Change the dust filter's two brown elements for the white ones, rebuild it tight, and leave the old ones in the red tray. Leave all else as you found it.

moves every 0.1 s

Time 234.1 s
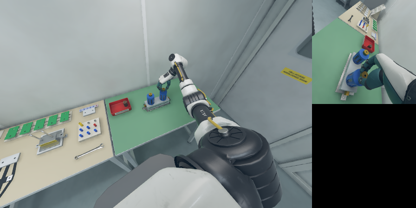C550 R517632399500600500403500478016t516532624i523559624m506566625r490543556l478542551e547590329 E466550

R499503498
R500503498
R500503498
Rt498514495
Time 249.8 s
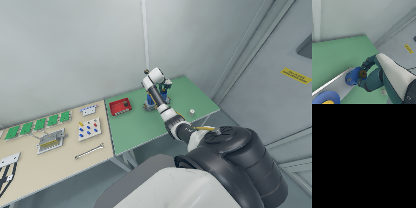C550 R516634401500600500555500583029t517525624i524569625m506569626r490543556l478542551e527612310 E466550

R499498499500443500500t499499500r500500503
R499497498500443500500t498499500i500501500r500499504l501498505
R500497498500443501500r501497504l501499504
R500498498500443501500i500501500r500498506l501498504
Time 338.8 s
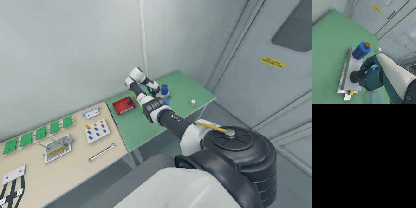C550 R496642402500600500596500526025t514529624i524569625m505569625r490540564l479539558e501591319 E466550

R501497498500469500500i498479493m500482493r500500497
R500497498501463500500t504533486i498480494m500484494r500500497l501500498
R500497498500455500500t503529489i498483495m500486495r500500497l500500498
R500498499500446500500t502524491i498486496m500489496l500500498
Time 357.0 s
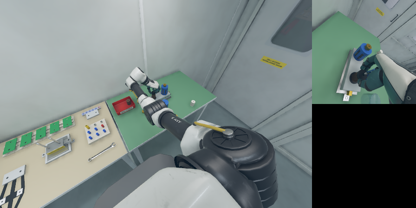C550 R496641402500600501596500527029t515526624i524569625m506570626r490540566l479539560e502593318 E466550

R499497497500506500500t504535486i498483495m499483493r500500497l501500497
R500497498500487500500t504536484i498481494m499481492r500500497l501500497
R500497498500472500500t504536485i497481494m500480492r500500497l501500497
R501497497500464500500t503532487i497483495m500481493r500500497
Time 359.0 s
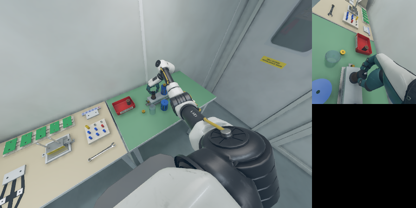C550 R496641402500600501401500485025t516527624i524567625m506568625r490543556l478542551e532591329 E466550

R499494499499493500500
Rt499518495i499492498
hold
Rt499517495i499493498m500491497
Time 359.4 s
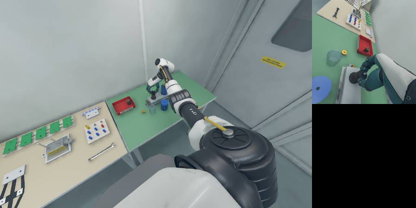C550 R496640402500600500402500482026t516527624i524567625m506569625r490543556l478542551e530588331 E466550

hold
R499497498t499516495
hold
Rt499517495
R500490498500502500500t499519494
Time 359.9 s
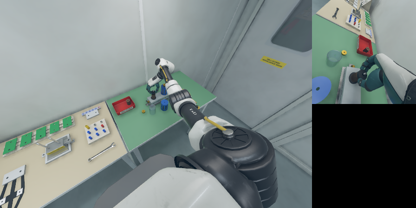C550 R496640402500600500402500482026t515527624i524567625m506569625r490543556l478542551e530588331 E466550

R500477498500506500500t499521494i498492498m500490496
R499466498500511500500m500489496
R497461497500516500500
R491470494500518500500
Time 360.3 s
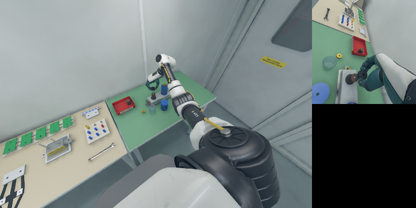C550 R496628401500600500400500497025t514527624i523567625m506569626r490543556l478542551e535592328 E466550

R483488491500518500500t501517495i499493498m501490496
R474511488499520500500t501518494
R466530486499525500500t501515496i499494499m500491497
R464543485500529500500t501514497i499495499m500492498
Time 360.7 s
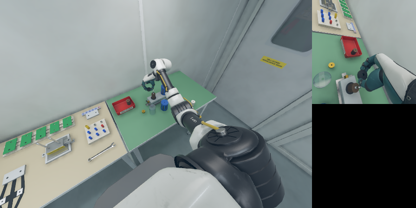C550 R486631398500600499404500527026t514527624i524567625m507569625r490543556l478542551e533602321 E466550

R465549485501531500500t501516496i499494499m500491497
R468552485501532500500t501518495i499492498m500490496
R471552487501532500500m500489496
R477546490501526500500t501517495m500490496
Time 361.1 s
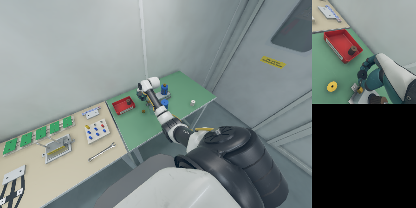C550 R473652392500600499425500567026t514527624i524567625m507569625r490543556l478542551e521614305 E466550

R485538493501518499500t501516495i499494498m500491497
R493528496501510499500t501515496
R498519498t501512497i499495499m500492498
R500511499t501506499i499498500m500496499
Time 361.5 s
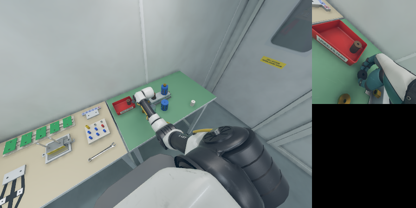C550 R469665391500600500438500579026t514527624i524567625m507569626r490543556l478542551e516616300 E466550

Rt499500500i500499500m500499500
Rt500498500i500502500m500502500
Rt500496500i500504500m500504500
Rt500494500i500507500m500506500r500499502l500499501
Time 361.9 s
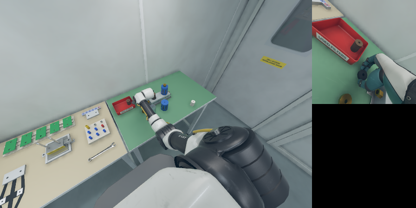C550 R469667391500600500438500578031t514524624i524569625m507572626r490543556l478542551e516616300 E466550

Rm500504500r500500504l501497503
Rt501497500m500501500r500499503l501498505
Rt501499500r500498506l500499503
Ri499500500r500498505l500500502
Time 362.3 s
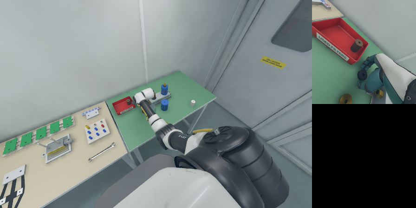C550 R469667391500600500438500578040t515520624i524574625m507575626r490541561l479539555e516616300 E466550

R500499498r500499505l500500502
Rr500500502
Rr500500502l500500502
R499499499m499499499
Rl501500502
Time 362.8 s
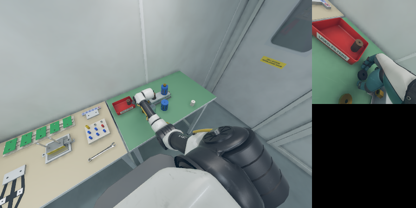C550 R469667391500600500438500578040t515519624i523574625m506574625r490540566l478539558e516616300 E466550

hold
R500497498t500499500i500501500m500501500
R500487498l500500501
R502476499
R509467503
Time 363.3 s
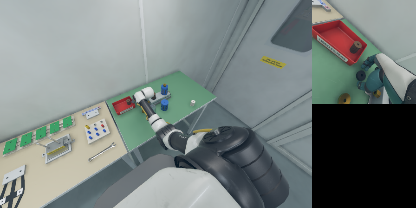C550 R469662391500600500438500578041t515519624i523575625m506575625r490540566l479539560e516617299 E466550

R517463506
R527455510
R533451512
R538450514
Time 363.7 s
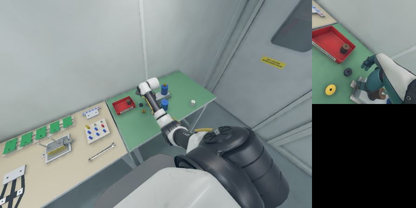C550 R479646395500600501438500578041t515518624i523575625m506575625r490540566l479539560e524615305 E466550

R538453515
R535462513
R529476510
R519499506
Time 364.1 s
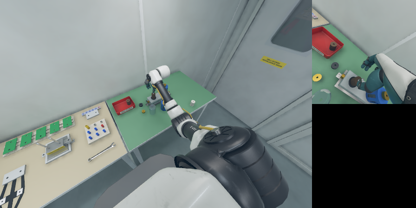C550 R494631401500600500438500578041t515518624i523575625m506575625r490540566l479539560e536610313 E466550

R509517502
R503530499
R500532499t500507500i500494500m500495500
R499526499t500513500i500488500m500489500
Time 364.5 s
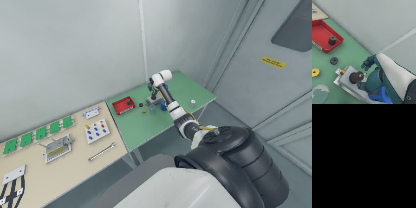C550 R496641402500600500438500578039t515520625i523574625m506574625r490540566l479539560e538612311 E466550

R500517498t500512500i500488500m500489500
R500507498t500503500i500499500m500499500
Rt501508498i500500499m500499499r500500498l500500498
Rt502514496i499497498m500496498r500500497l501500497
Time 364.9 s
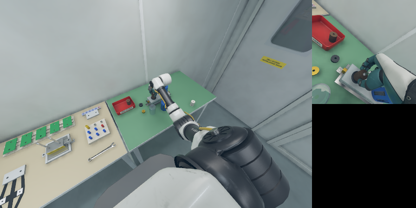C550 R496646402500600500438500578027t515526625i524567626m506568625r490540566l479539559e538613310 E466550

Rt502514495i499494498m500494497r500500497
R499499499t502515495i499491498m500491497r500500497l501501497
R499492499t501515496r500500497
R499479499500499500500r500500497l500500498
